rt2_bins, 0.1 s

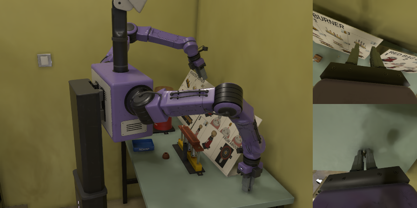R 475 -370 15, 0 0 -100, 100 7 0, 13. L 618 250 320, 47 1 -88, 1 -100 0, 34. Base. Camera -335 -1213 814, 39 85 -36, 91 -41 1

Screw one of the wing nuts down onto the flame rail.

0 128 130 135 128 125 129 255 128 128 128 128 128 128 163 128 128 128
